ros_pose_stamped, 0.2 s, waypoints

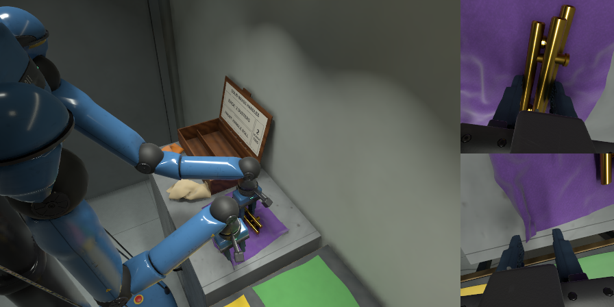R 426 -219 67, 15 0 -99, 99 -4 15, 40. L 554 -87 29, -1 0 -100, 100 7 -1, 38. Base. Camera 171 -632 880, 38 66 -65, 87 -50 0
right_pose: {position: {x: 0.4264, y: -0.2189, z: 0.0672}, orientation: {x: 0.720, y: 0.690, z: 0.053, w: 0.052}}
right_gripper: {position: 0.0402}
left_pose: {position: {x: 0.5539, y: -0.0870, z: 0.0290}, orientation: {x: -0.684, y: -0.730, z: 0.002, w: 0.002}}
left_gripper: {position: 0.0384}
base: {forward: 0.0000, left: 0.0000, turn_left: 0.000}

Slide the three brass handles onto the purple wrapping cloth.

right_pose: {position: {x: 0.4258, y: -0.2189, z: 0.0675}, orientation: {x: 0.720, y: 0.690, z: 0.053, w: 0.052}}
left_pose: {position: {x: 0.5566, y: -0.0898, z: 0.0277}, orientation: {x: -0.682, y: -0.732, z: 0.000, w: -0.002}}
left_gripper: {position: 0.0000}
base: {forward: 0.0000, left: 0.0001, turn_left: 0.000}
